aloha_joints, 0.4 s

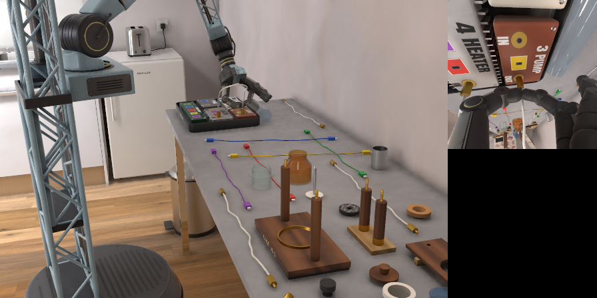R joints -21 49 -1 107 -47 41 77, 675 87 84, 8 -50 -86, 96 -21 21, 0, tips 0 -12 158, 30 110 168, 0 8 161, -30 110 168. Torso joints 567. Base. Camera -250 -1659 599, 41 85 -33, 90 -44 -3
[-0.371, 0.848, -0.012, 1.867, -0.823, 0.723, 1.340, 0.00, 0.000, -0.012, 0.158, 0.030, 0.110, 0.168, 0.000, 0.008, 0.161, -0.030, 0.110, 0.168, 0.567, 0.000, 0.000, 0.000]

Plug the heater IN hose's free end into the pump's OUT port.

[-0.372, 0.850, -0.013, 1.866, -0.824, 0.723, 1.342, 0.07, 0.000, -0.021, 0.158, 0.030, 0.122, 0.159, 0.000, 0.018, 0.160, -0.030, 0.122, 0.158, 0.567, 0.000, 0.000, 0.000]
